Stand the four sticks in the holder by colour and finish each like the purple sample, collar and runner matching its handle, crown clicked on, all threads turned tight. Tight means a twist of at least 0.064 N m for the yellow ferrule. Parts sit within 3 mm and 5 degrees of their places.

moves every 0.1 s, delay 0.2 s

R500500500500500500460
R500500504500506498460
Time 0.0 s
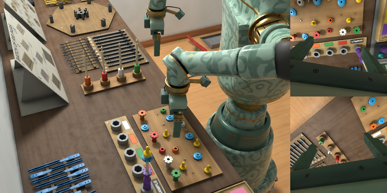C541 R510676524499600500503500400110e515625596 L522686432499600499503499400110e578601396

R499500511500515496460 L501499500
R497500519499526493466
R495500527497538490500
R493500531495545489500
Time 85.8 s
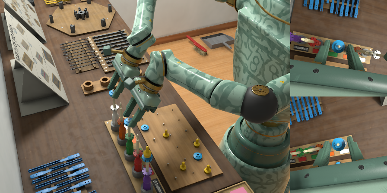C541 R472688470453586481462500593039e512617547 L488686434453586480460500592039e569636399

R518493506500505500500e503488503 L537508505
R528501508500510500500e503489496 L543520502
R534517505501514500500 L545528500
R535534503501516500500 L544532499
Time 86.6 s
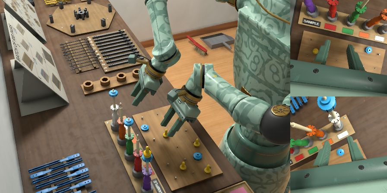C541 R492704472449586497495500600039e513622536 L521704436453586480460500592039e581642384

R515537496500513500500 L540532499
R510525497500509500500 L538530499
R506513499 L531524499
R502503500500501500500 L520516499
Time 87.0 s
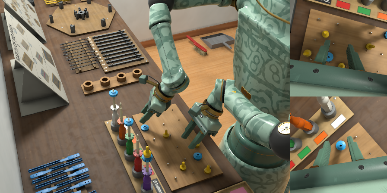C541 R499721470450586508515500599039e515634526 L539718435453586480460500592039e587651380

L510508500
L503502500
L501500500
hold
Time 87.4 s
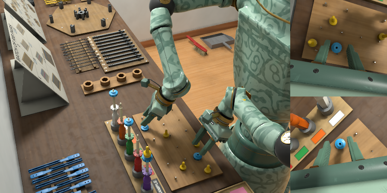C541 R499722470450586508516500599039e515635525 L544722435453586480460500592039e590655380

R500501500 L501501500
R500508500 L501508500
R500516500 L500516500
R500519500 L500519500
R501518500 L501517500
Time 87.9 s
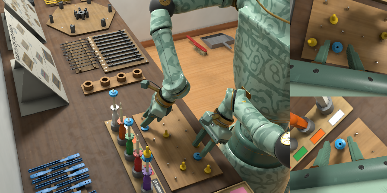C541 R499726470450586508516500599039e516638525 L545726435453586479460500592039e590657380

R501512500 L500512500501500500500
R500506501 L500507501
R501503501 L501503500
hold
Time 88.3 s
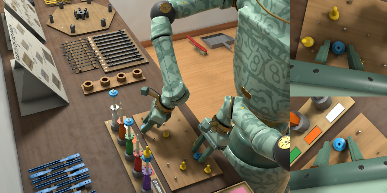C541 R499732470450586508516500599039e516642524 L544732435453586480460500592039e591660381

hold
hold
R500499500500500500461 L500500500500500500461
hold
hold
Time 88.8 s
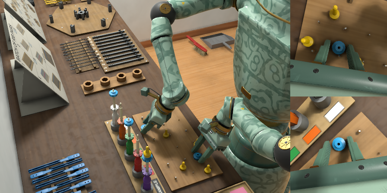C541 R499732470450586508516500599028e516643524 L545732435453586480460500592037e591660381

hold
R500496500 L500496501
R500490500e499490500 L500489501
R500482499500498500500e498483502 L496482499
R498474497500494500500 L489475496
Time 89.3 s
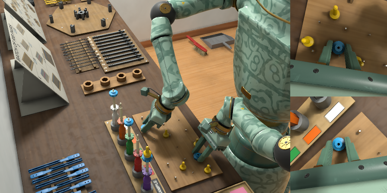C541 R499731470450586508516500599028e516641524 L545731435453586480460500592028e591659381

R495467494500490500500 L481470494
R492460490500488500500 L474465491
R491457488500487500500 L470463490
R490456487500486500500 L468463489
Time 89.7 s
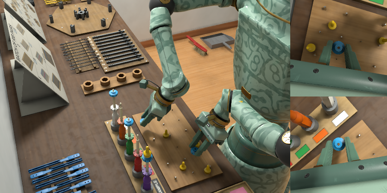C541 R497718468449586502505500600028e515630527 L538719433453586480460500592028e589650379

R488456487500485500500 L466464489
R487455486500485500500 L466464489
R487457486500486500500 L466464489
R487459486500487500500 L465464488
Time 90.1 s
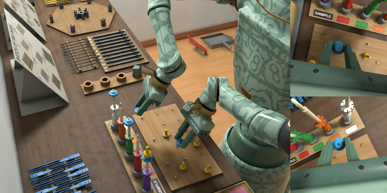C541 R492698462450586491483500598028e515618532 L524703428454586480460500592028e587639379

R488466487499489500500 L466466488
R491476491499492500500 L467467489
R494485494500495500500 L470471490
L478479493
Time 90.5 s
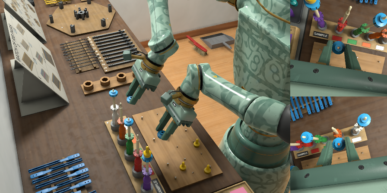C541 R487682456453586482465500594028e515612535 L509688422454587481460500592028e583632382

R500499500 L488488495
L495494498
hold
hold
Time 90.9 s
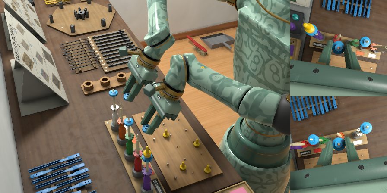C541 R486680455453586481462500592028e516612535 L500680419454586481460499592028e581629384

hold
R494501497 L495501498
R488502495 L489503496
R486503494 L486503494
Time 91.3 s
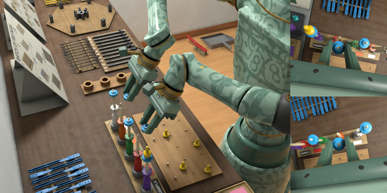C541 R485680455453587481462500593028e516612534 L499680419454586481460499592028e580630384

R487503494 L487503494
R493503497 L493503497
R499504499 L498504499
R501505500 L501505500
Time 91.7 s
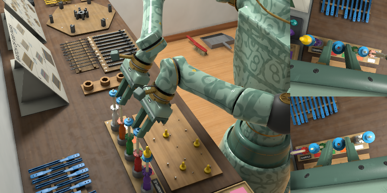C541 R479682452454587481462500593028e515615532 L494682417454587481460499592028e578631386

R501505501 L501506500
R500503501
R500501500
hold
